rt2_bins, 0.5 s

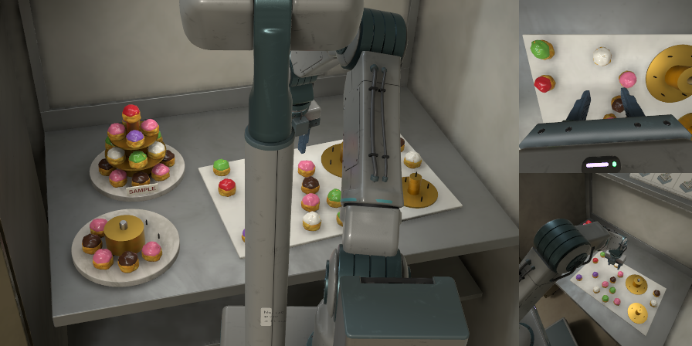R 643 91 92, 10 5 -99, 41 -91 0, 52. Camera -719 163 1068, 79 0 -61, 0 -100 1

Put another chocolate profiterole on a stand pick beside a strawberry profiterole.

0 170 42 130 131 123 112 134
